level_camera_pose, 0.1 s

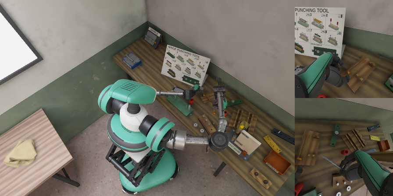R 332 1271 715, -43 90 5, 89 44 -14, 3, tips 15 38 124, 24 56 125, 5 56 125, -10 43 56, -22 42 51. L 272 1339 872, 59 81 -3, -4 -1 -100, 17, tips 15 -25 124, 15 -69 125, 7 -44 75, -10 -40 66, -22 -39 60. Base. Camera 1402, -10 84 54, 99 11 0
R583818429457590505589544486003t500500500i500500500m500500500r500500500l500500500 L568835468559581497496499400017t500500500i500500500m500500500r500500500l500500500 B500500500

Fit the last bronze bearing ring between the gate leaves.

R583818429457590506589544486000t503517494i498491496m500491495 L572838470556583499498500400017t500501500l501499499
